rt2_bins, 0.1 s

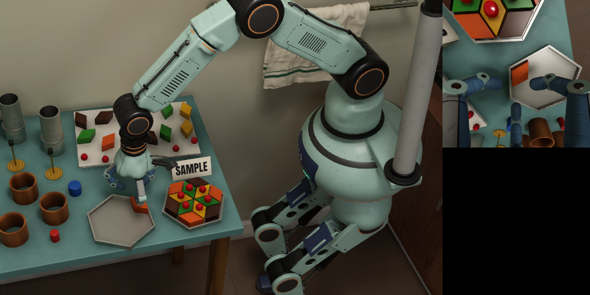R 531 92 59, 1 0 -100, 79 62 1, 46, tips 0 -31 133, 27 15 133, -27 15 133. Base. Camera 638 1125 1248, -21 -68 -70, -97 22 8

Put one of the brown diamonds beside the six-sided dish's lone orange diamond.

0 135 111 130 128 128 123 171 128 128 128 128 128 128 128 128 128 128 128 128
